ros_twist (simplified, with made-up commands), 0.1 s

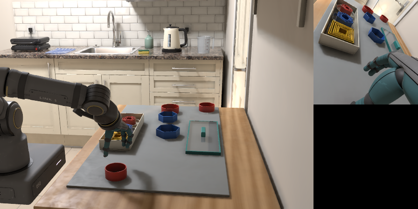R 420 -19 72, -16 10 -98, 50 87 1, 70, tips 13 -2 105, 18 80 106, 4 81 105. Base. Camera 663 -945 487, -12 95 -28, 99 12 -1

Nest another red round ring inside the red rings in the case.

twist: {linear: {x: 0.021, y: -0.093, z: -0.023}, angular: {x: 0.03, y: 0.11, z: -0.24}}
gripper: {position: 0.071}
thumb: {thumb_x: 0.000, thumb_y: 0.000, thumb_z: 0.000}
index: {index_x: 0.000, index_y: 0.000, index_z: 0.000}
middle: {middle_x: 0.000, middle_y: 0.000, middle_z: 0.000}
cmd_vel: {linear: {x: 0.000, y: 0.000}, angular: {z: 0.00}}
